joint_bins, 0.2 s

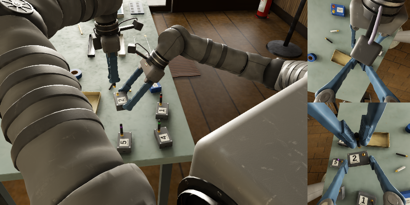R joints 51 34 -52 97 -131 82 134, 590 -53 107, 22 59 -78, 94 -35 0, 68. L joints 105 4 -113 64 141 -90 153, 612 -24 193, 1 -4 -100, -95 31 -2, 6. Camera 3 275 677, 60 -45 -66, -59 -81 3

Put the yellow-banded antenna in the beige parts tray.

126 123 129 105 135 120 111 121 120 145 135 130 119 150 120 0
